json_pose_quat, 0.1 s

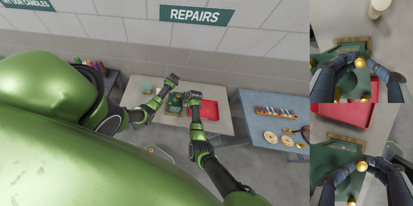R 590 52 201, -5 -5 -100, -74 -67 7, 19, tips 0 -19 145, 12 17 146, -12 17 147. L 655 216 201, -6 -2 -100, 97 22 -7, 19, tips 0 18 145, 12 -18 146, -12 -17 146. Base. Camera 90 37 1018, 40 26 -88, 54 -84 0
{"right": {"position": [0.590, 0.052, 0.201], "rotation": [0.033, 0.914, -0.404, -0.014], "gripper": 0.019, "thumb": [0.000, -0.019, 0.145], "index": [0.012, 0.017, 0.146], "middle": [-0.012, 0.017, 0.147]}, "left": {"position": [0.655, 0.216, 0.201], "rotation": [0.020, -0.622, -0.782, 0.028], "gripper": 0.019, "thumb": [0.000, 0.018, 0.145], "index": [0.012, -0.018, 0.146], "middle": [-0.012, -0.017, 0.146]}, "base": [0.000, 0.000, 0.000]}

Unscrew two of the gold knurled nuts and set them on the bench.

{"right": {"position": [0.589, 0.052, 0.201], "rotation": [0.036, 0.981, -0.188, -0.007], "gripper": 0.001, "thumb": [0.000, -0.008, 0.141], "index": [0.012, 0.010, 0.143], "middle": [-0.012, 0.009, 0.144]}, "left": {"position": [0.653, 0.217, 0.201], "rotation": [0.019, -0.465, -0.884, 0.030], "gripper": 0.006, "thumb": [0.000, 0.008, 0.141], "index": [0.012, -0.011, 0.144], "middle": [-0.012, -0.010, 0.144]}}
